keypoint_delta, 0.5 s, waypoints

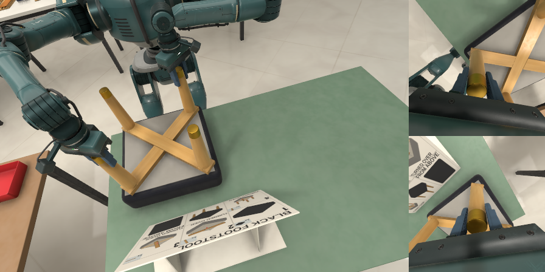R -345 461 264, 0 100 0, -98 0 18, 35. L -150 461 575, 1 100 0, -57 0 -82, 35. Base. Camera 752, -12 81 57, 99 14 0

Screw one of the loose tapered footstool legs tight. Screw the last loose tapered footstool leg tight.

R500499500453500489550500508 L500499500510500546487500451
